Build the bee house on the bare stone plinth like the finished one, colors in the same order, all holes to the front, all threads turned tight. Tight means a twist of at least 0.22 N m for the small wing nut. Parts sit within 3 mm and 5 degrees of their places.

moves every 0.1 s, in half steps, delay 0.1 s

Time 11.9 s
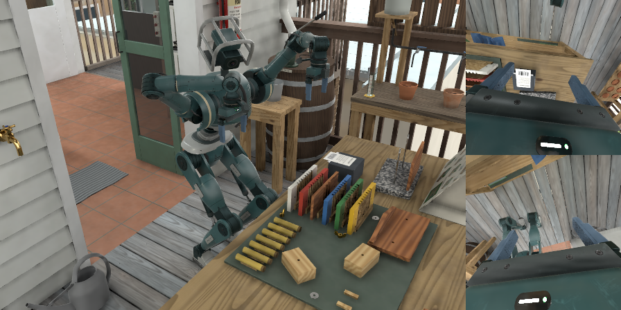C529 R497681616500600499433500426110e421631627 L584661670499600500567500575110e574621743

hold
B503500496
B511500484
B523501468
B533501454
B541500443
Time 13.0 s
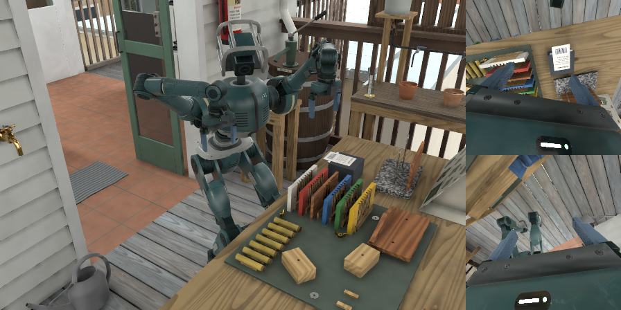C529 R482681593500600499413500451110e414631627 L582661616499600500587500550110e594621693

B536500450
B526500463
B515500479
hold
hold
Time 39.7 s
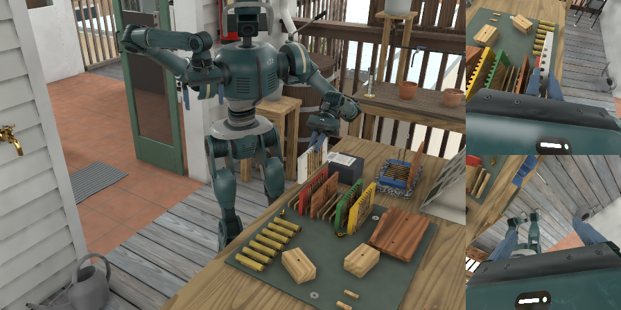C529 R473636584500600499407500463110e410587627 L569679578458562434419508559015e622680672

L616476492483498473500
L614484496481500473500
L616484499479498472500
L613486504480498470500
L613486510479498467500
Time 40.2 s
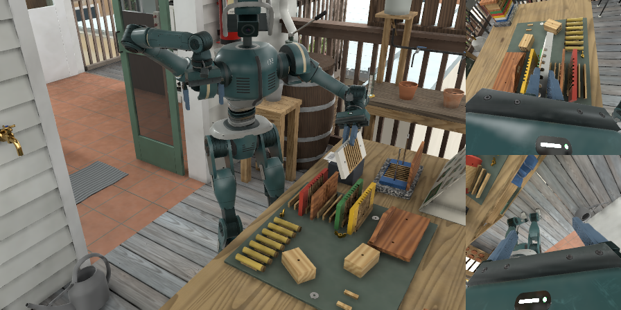C529 R473636584500600499407500463110e410587627 L600673577474558423425537554015e632672683

L607488514479498467500
L603492519479498467500
L594494524478498469500
L585498529478498469500
L579502535479498467500
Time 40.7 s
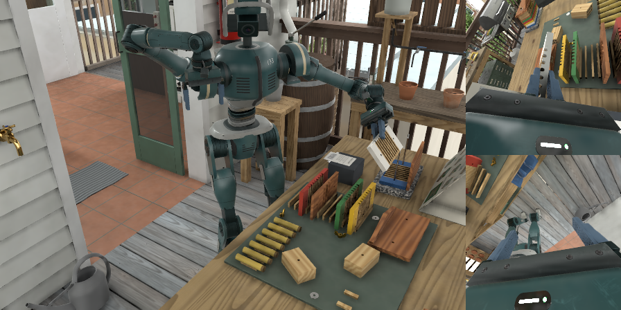C529 R473636584500600499407500463110e410587627 L627671582491547412440568542015e638666700

L573504539477498467500
L564506544479500467500
L557508550479498467500
L546508550479498472500
L533510546482500475500
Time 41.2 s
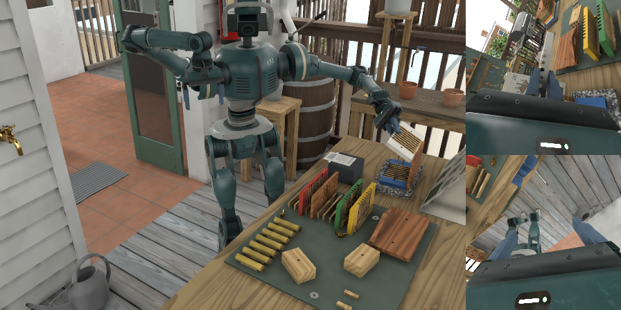C529 R473636584500600499407500463110e410587627 L646673593504529404464590526015e640657719

L527510544484500476500
L520512545485500479500
L517516548485498479500
L517518553485498479500
L517522563482498475500
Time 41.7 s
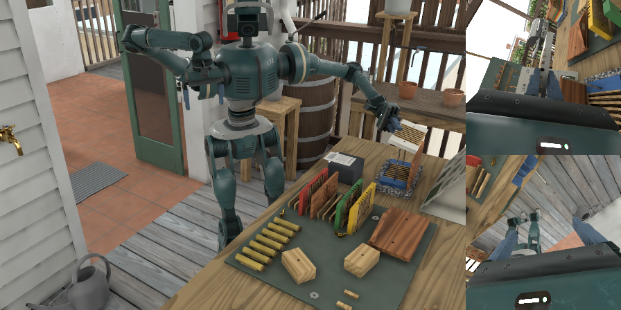C529 R473636584500600500407500463110e410587627 L652676606508513401484598512015e636655732

L512528564482498475500
L506536548488498482500
L501534524493500491500
L499520508
hold
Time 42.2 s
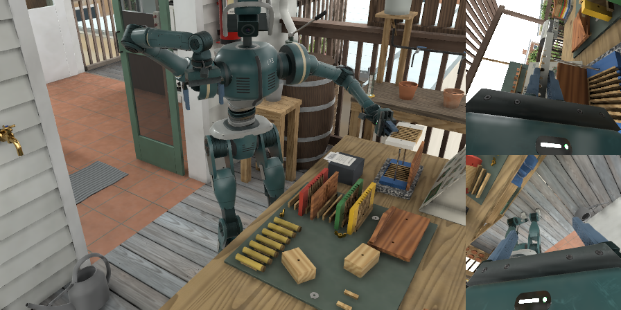C529 R473636584500600499407500463110e410587627 L654684618510501401499600501015e629663742

L500500500501500498500
L500500500
hold
L500500500
L500504500
L502510501500498500500
L503512499
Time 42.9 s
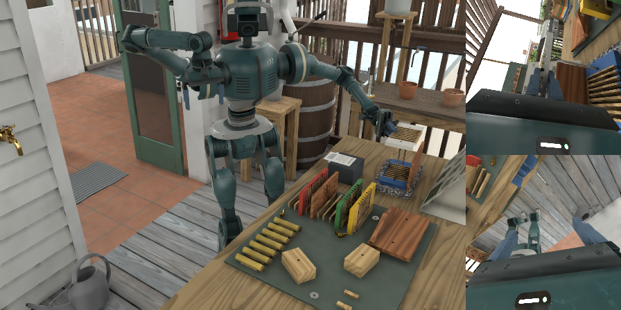C529 R473636584500600499407500463110e410587627 L654684618510501401500600501015e628663742

L503512499
L500510500
L500512500
L500510500
L500510500
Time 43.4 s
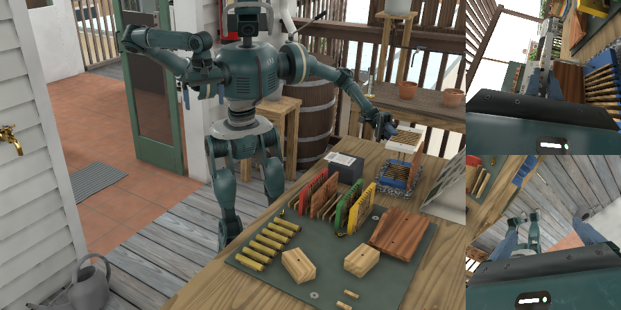C529 R473636584500600499407500463110e410587627 L654688618511501401500600501015e628665741

L500510500
L500510500
L500510500
L500510500
L500508500e503498497
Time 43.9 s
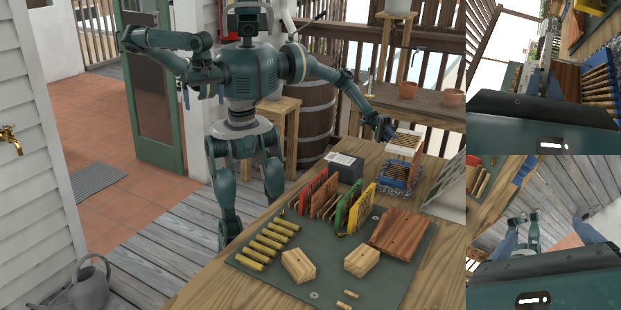C529 R473636584500600499407500463110e410587627 L654691618511501401500600501015e627666741

L500508500e504496495
L498508499e503496497
L499502497
L501500498
L503500499
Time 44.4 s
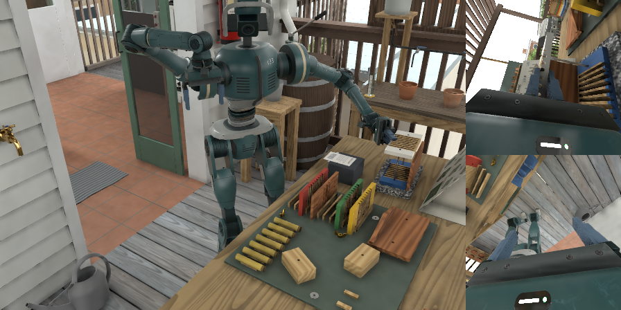C529 R473636584500600499407500463110e410587627 L654693618511501401500600501015e628666740

L504500502
L503500503
L501500503
L497502501
L498504499
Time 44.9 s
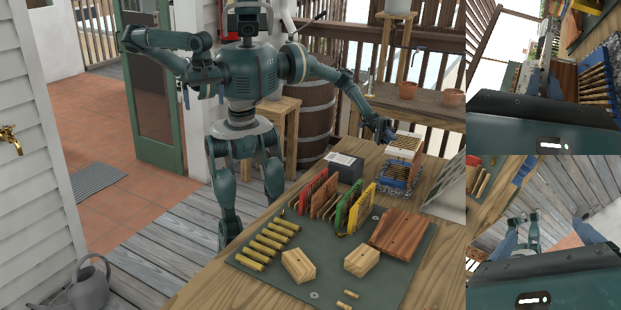C529 R473636584500600499407500463110e410587627 L654693618511501401500600501015e628666740

L501506498
L501506498
L500502500
hold
hold
L500526500
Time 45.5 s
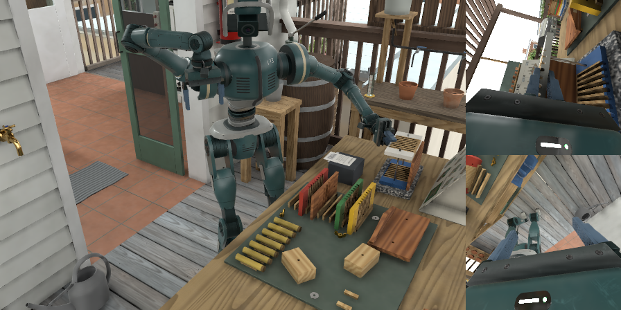C529 R473636584500600499407500463110e410587627 L654694618511501401500600501015e628666740

L500554500
L500562500
L500554500501498498540
L500534500501498498540
L500512500500500500540
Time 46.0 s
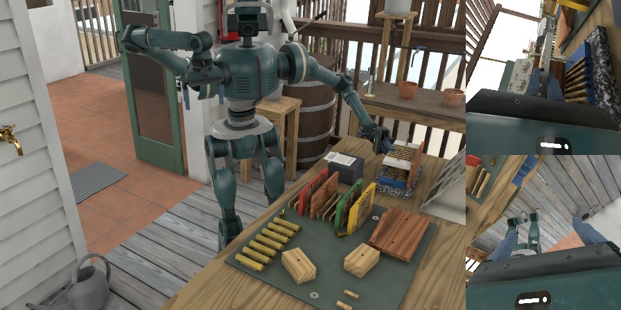C529 R473636584500600499407500463110e410587627 L654706618511501401500600501015e627672737

L500502500500500500540
L500500500500500500540
L500500500500500500540
L500500500500500500540
L500500500500500500540
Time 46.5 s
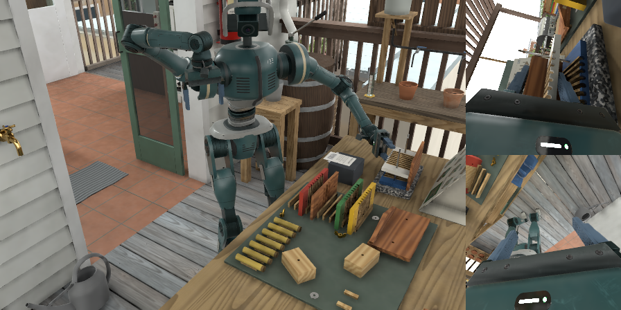C529 R473636584500600499407500463110e410587627 L654707618511501401501600501060e626673736

L500500500500500500539
hold
hold
hold
hold
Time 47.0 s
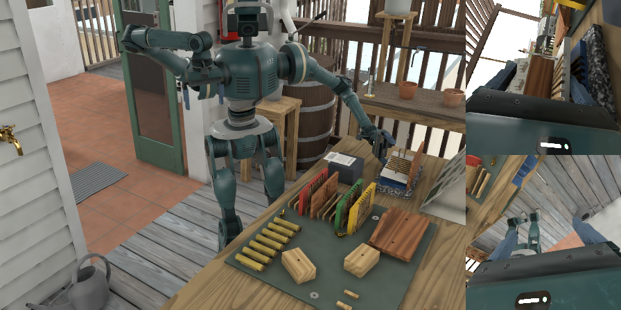C529 R473636584500600499407500463110e410587627 L654707618511501401501600501105e626673736

hold
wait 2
L488498514
L474498526
L473498534
L478494536
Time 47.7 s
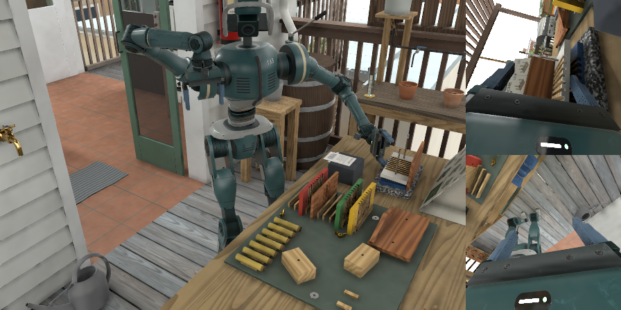C529 R473636584500600499407500463110e410587627 L651707621512501401501600501109e625673739

L486472533
L491454520503502503460
L488452488508502512460
L477464456515500521460
L472480438519500527460
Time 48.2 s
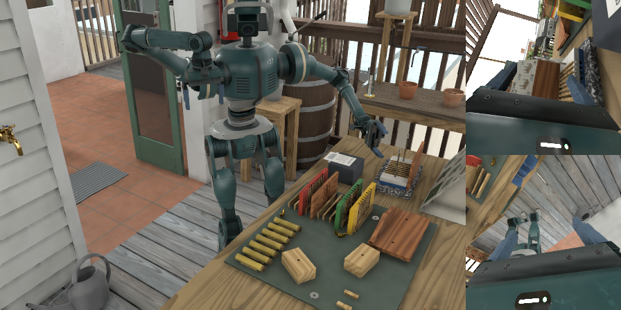C529 R473636584500600499407500463110e410587627 L647699626511504401497600504096e624665746

L469494435518502529460
L468502432519502532460
L468502432519502532464
L468502432520502530500e511532437
L466502431522502531500e510532428
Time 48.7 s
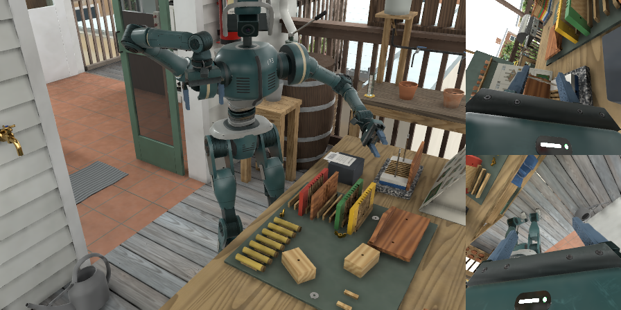C529 R473636584500600499407500463110e410587627 L639697608506524403470593521051e627672735

L467502434520502530500e509530426
L467502434520502530500e505530420
L466500431522502531500e501528414
L465498433520500530500e498522412
L465500433520500530500e494518411
